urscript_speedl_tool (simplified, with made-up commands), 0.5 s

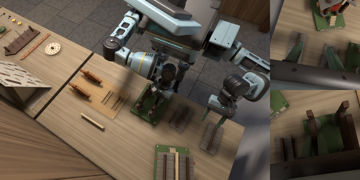R 77 850 337, -26 87 -43, -85 1 53, 13. L 318 762 207, -27 84 -48, -87 0 49, 60. Base. Camera 969, -5 89 45, 100 5 0

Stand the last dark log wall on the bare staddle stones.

right: speedl(in_tool([0.004, 0.000, -0.006, 0.00, -0.01, 0.00]), a=5)
right: rq_move(184)
left: speedl(in_tool([0.000, 0.000, 0.000, 0.00, 0.00, 0.00]), a=5)
left: rq_move(116)
set_base([0.000, 0.000, 0.000])
